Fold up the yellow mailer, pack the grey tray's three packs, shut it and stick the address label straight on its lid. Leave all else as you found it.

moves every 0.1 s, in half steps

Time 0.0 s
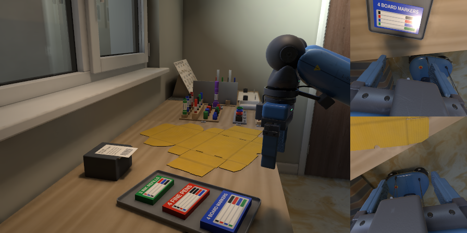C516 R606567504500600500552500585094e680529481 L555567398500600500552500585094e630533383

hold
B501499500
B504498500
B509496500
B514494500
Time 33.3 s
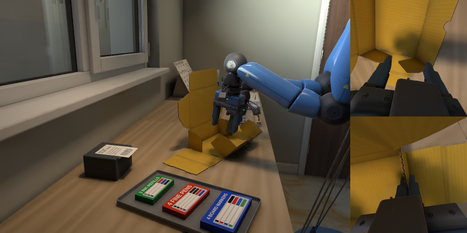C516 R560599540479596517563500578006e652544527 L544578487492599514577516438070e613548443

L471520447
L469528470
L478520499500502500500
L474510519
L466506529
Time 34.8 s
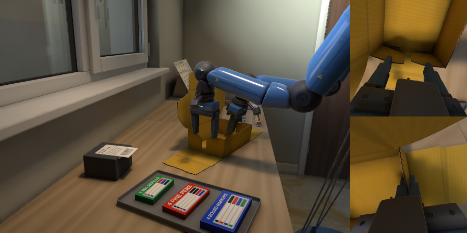C516 R561599540479596517563500578007e652544527 L527586491504600505578500437068e593541452

hold
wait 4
R497508499498502497516
hold
hold
R497508499499500498500
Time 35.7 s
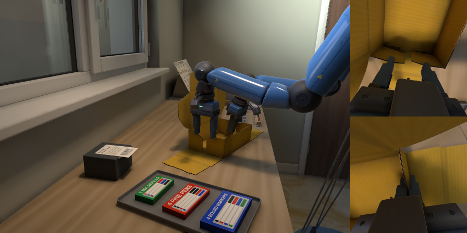C516 R561599540480597516563500577014e652544527 L527587492504600505577500437057e593541452

L500526500
hold
R499476498
R506426494501500502500
R516396499500500500500
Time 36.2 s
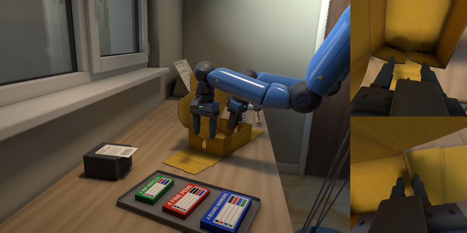C516 R562592539479596516563501578022e653544527 L527587491503600505578501437057e594542452

R530396514498500497500
R548430538494500490496 L502524499498500497512
R568484566489500483500 L502522499
R578518583484500479493
R583528587483500477500
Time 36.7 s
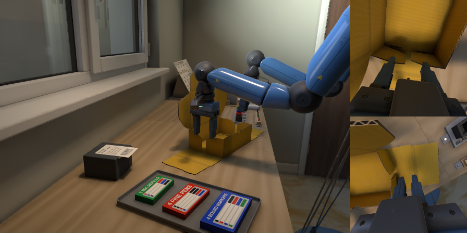C516 R577578552489599508563500578015e658546531 L527587492503600506578501437057e594542452

R577540584486500481500
R562562579490500485500 L502526499
R544584569495500492500
R528600560
R516584544501500497500
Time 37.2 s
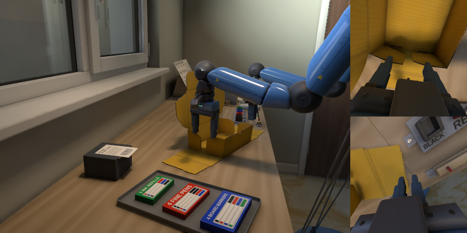C516 R594597572499600499563501578015e664547536 L526586492503600506578501437067e594542452

R506542520
hold
hold
hold
hold
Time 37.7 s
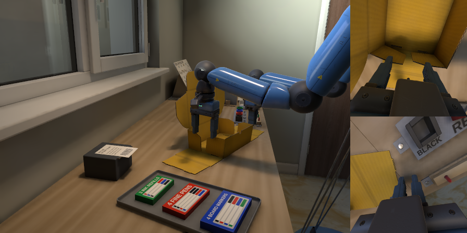C516 R595602574500600500563500578015e664547537 L526586492503600506578501437067e594542452

R501502497500504500500
R505504492500506500500
R502520492
R494532494
R490526495
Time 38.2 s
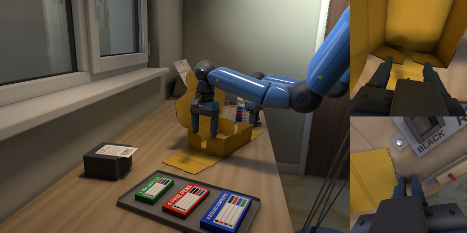C516 R596605573500600500565500576015e666547535 L526586492503600506578501437067e594542452

R489508493
R485506491
R484504489498500501500
R486500490493500507500
R489494493484500515500
